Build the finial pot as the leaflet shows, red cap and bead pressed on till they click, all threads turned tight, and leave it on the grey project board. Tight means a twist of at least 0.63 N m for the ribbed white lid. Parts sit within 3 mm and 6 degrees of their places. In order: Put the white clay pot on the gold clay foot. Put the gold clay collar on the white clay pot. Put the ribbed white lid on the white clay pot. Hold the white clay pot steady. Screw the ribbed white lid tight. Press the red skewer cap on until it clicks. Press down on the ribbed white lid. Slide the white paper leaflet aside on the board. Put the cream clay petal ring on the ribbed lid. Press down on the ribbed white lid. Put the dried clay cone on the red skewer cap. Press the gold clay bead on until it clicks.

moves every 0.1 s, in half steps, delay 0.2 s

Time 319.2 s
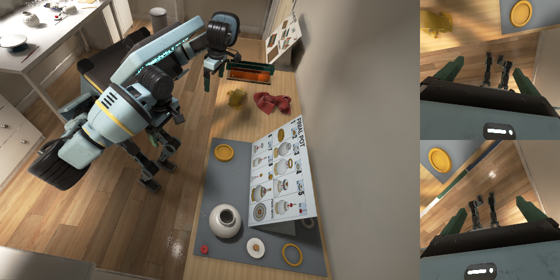C553 R467637363500600500449500414110e415608314 L511636434500600499449500414110e526608505

hold
B501500506
B505502521
B509503538
B511504546
B511504543
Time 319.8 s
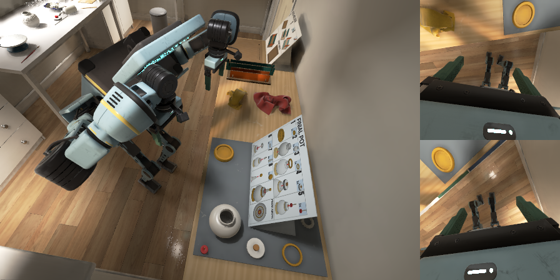C553 R472637365500600500453500412110e419608315 L512636439500600500453500412110e526608508

B507502529
hold
hold
hold
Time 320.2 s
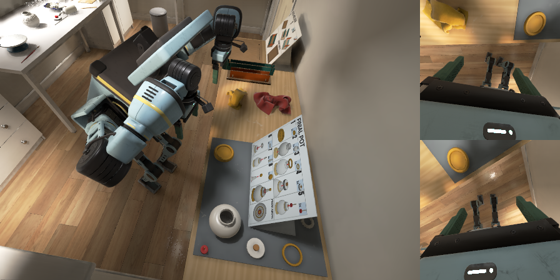C553 R485637373499600500463500407110e440608317 L518636450500600499463499407110e522608522

hold
hold
hold
hold
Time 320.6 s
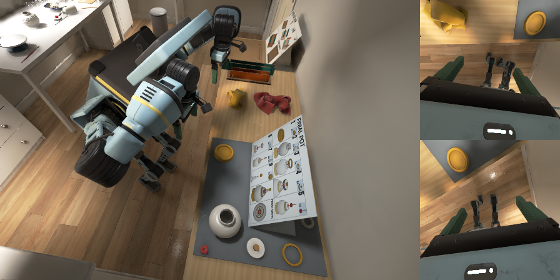C553 R484637372500600500462500407110e439608317 L517636450500600499463499407110e522608522

R496504486500504500466
R493510470500508500500
R499524445500514500500
R509534423500520500500
R520540414500524500500e466534469
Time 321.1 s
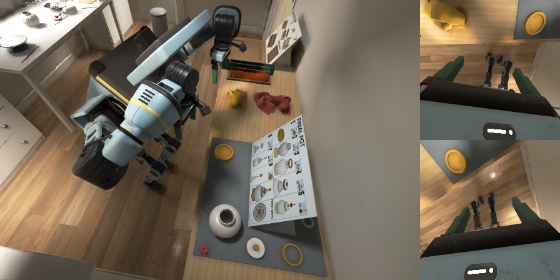C553 R484638369500600500460500408086e437609315 L517636450500600499463499407110e522608522

R528544412500526500500e469530475
R533544414500526500500
R539544416499524498500
R544544418499524498500
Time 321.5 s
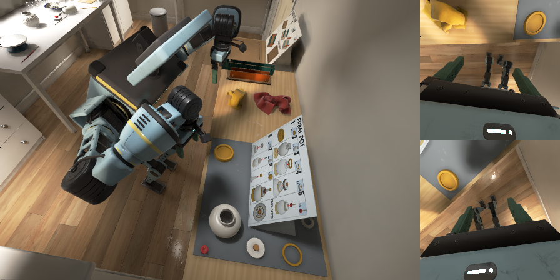C553 R487646352500600501445500417076e430617308 L517636450500600499463499407110e522608522

R545546420498524501500
R546546424498526501500
R549546425499526498500
R554546427499524498500e521516503
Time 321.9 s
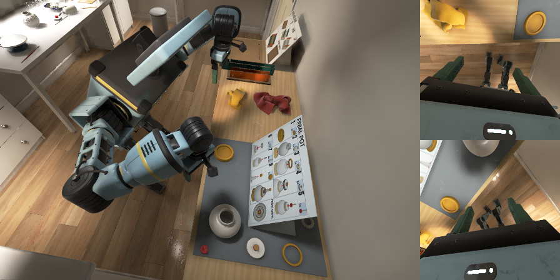C553 R496656334499600501430500428076e429624305 L517636450500600499463500407110e522608522

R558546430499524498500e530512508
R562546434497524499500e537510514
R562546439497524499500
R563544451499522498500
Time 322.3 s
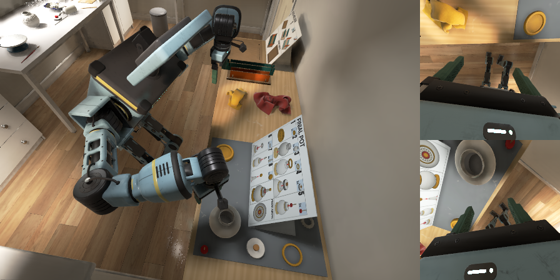C553 R508666317500600501418500443076e434628306 L517636450500600499463500407110e522608522

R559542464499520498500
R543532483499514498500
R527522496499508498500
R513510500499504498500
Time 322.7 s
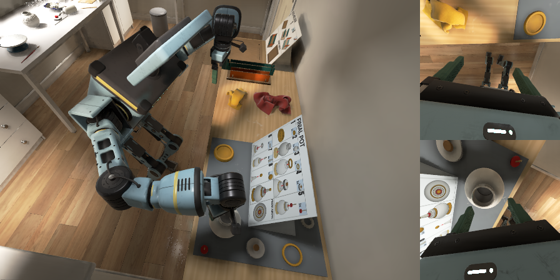C553 R520676306499600500409500458076e445631311 L517636450500600500463500407110e522608522

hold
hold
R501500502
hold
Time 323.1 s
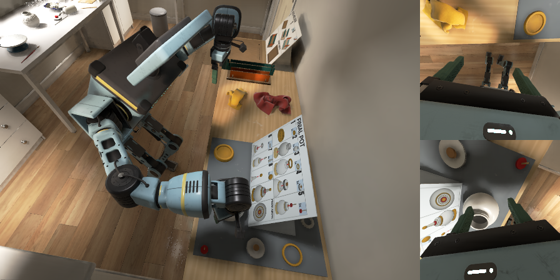C553 R524679305500600500408500461076e448632312 L517636450500600500463500407110e522608522

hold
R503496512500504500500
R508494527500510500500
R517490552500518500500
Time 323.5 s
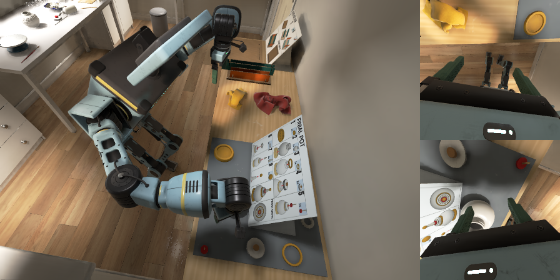C553 R524679305500600500408500462076e448632312 L517636450500600499463500407110e522608522

R523490569500524500500
R524494572500526500500
R521502565500524500500
R514510544500516500500
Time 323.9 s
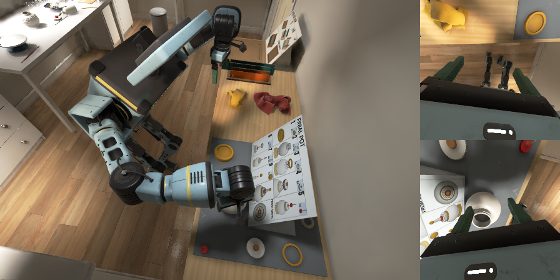C553 R528677317500600500403500476076e453631316 L517636450500600500463500407110e522608522

R506514523500510500500
hold
R501502502
hold
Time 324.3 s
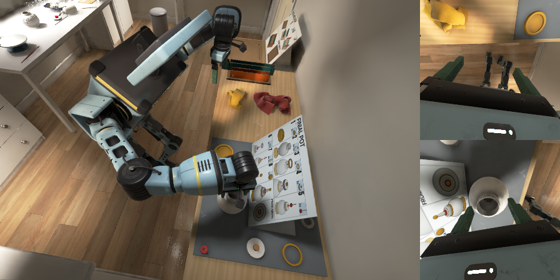C553 R530679325500600500401500487076e455631317 L517636450500600499463500407110e522608522

hold
R503508507
R506516513
R506522513
R503526507
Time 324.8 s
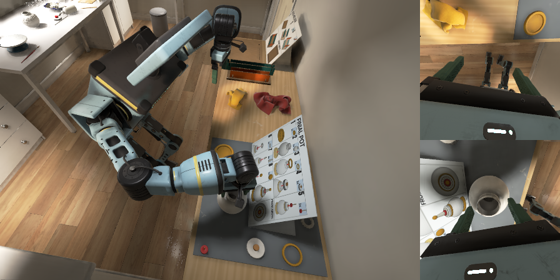C553 R531680326500600500401500487076e455632317 L517636450500600499463500407110e522608522

R501522502
R500512500
R500504500
R500502500
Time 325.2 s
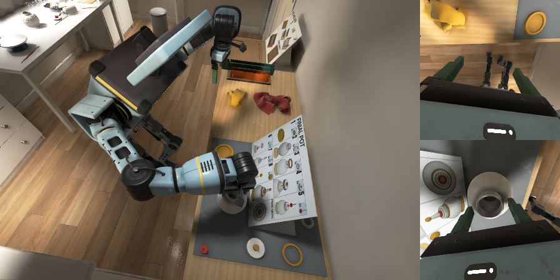C553 R532685328500600500401500487076e456634318 L517636450500600499463500407110e522608522

R500500500500500500473
R500500500
hold
hold
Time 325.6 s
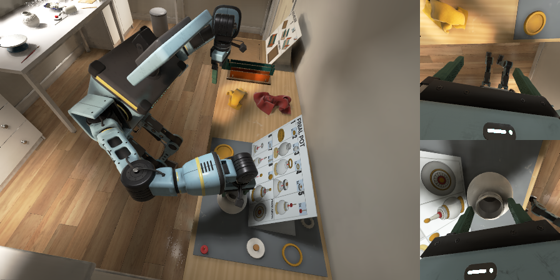C553 R532685328500600500401500487069e456634317 L517636450500600499463500407110e522608522

hold
R500500500500500500492
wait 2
R500486500
R501474502
R503466521e504478509
R502466543e510478513
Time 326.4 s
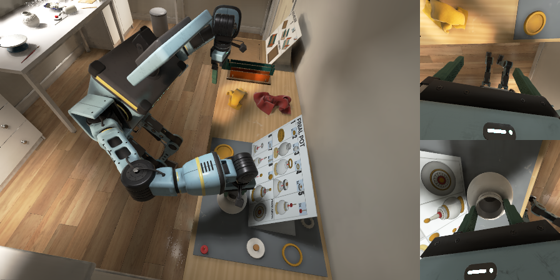C553 R532685328500600500401500487057e456634318 L517636450500600500463500407110e522608522

R505468573e515480519
R508474593e523482527
R509478601e528482533
R508482604e530482537
